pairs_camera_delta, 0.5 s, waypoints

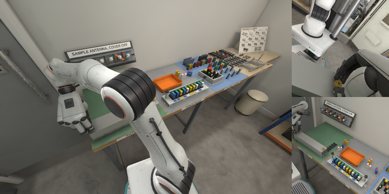R -298 148 566, 2 71 71, 37 65 -66, 16, tips 20 47 176, 34 83 177, 9 85 178, -15 61 79, -31 60 72. Base. Camera 611, 0 -70 -71

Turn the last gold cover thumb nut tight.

position x=+1 y=+0 z=+0 rotation rx=-0.3 ry=-0.8 rz=+0.5 grip=+4 thumb thumb_x=+1 thumb_y=-2 thumb_z=+0 index index_x=+0 index_y=+3 index_z=+0 middle middle_x=+0 middle_y=+2 middle_z=+0 ring ring_x=+0 ring_y=+0 ring_z=+0 little little_x=+1 little_y=-1 little_z=+1 | base forward=+0 left=-1 turn_left=+0.0
